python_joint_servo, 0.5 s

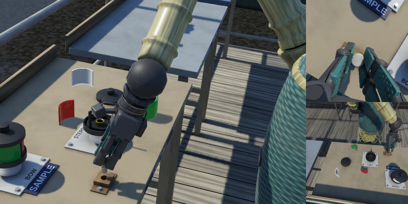R joints 144 5 54 122 107 41 84, 560 152 80, 34 11 -93, 29 -96 0, 20. Torso joints 492. Camera 272 935 722, 20 -84 -50, -96 -27 8
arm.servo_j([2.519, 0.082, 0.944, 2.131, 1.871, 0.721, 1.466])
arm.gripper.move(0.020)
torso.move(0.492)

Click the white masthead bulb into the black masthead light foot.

arm.servo_j([2.563, 0.273, 0.896, 2.132, 1.957, 0.811, 1.388])
arm.gripper.move(0.000)
